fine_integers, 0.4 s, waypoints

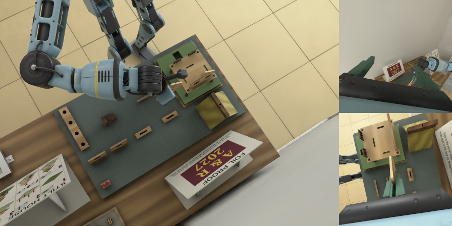R 480 -249 145, 8 35 -93, 98 -22 0, 4. L 461 44 522, 65 -75 -15, -76 -62 -19, 110. Base. Camera 725 -606 1310, -15 25 -96, 70 71 8
48050,-24937,14481,-22547,-18003,-4142,428,46053,4416,52202,18149,-10569,17152,11000,0,0,0

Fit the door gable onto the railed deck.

46248,-15409,15571,-22433,-18045,-4040,28,46051,4433,52196,18148,-10568,17146,11000,0,10,1
